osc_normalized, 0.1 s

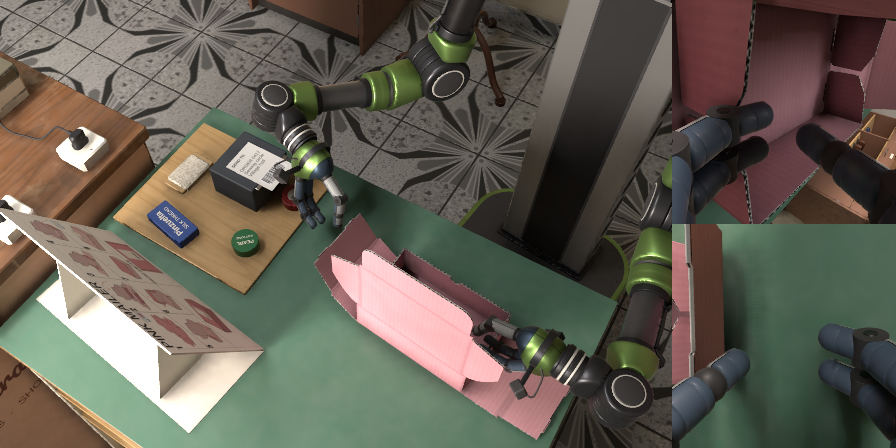R 518 -264 879, 33 53 -78, 10 -84 -53, 40, tips 0 -29 145, 12 28 147, -12 28 147. L 544 104 881, 2 -79 -61, -1 -61 79, 14, tips 0 16 145, 12 -15 147, -12 -16 147. Base. Camera 1061 255 1989, -41 -37 -83, -63 78 -4

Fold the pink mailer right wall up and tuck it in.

[0.002, 0.081, 0.002, 0.047, -0.032, 0.004, 0.37, 0.000, 0.000, 0.000, 0.000, 0.000, 0.000, 0.000, 0.000, 0.000, 0.000, 0.000, 0.000, 0.000, 0.000, 0.000, 0.42, 0.000, 0.000, 0.000, 0.000, 0.000, 0.000, 0.000, 0.000, 0.000, 0.000, 0.000, 0.000]
